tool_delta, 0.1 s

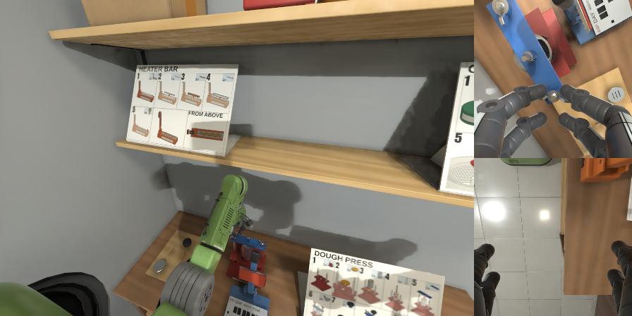R 610 640 -98, 0 100 0, 29 0 96, 126, tips 18 -74 147, 18 74 147, -18 74 147, -18 -74 147. L -9 620 446, 0 100 0, -74 0 -67, 13, tips 19 14 146, 18 -14 146, -18 -14 146, -18 15 146. Base. Camera 873, 0 49 87, 100 0 0

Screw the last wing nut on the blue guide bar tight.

R500500500500500500500i500500500m500500500 L500500500500500444501t500500500i500500500m500500500r500500500
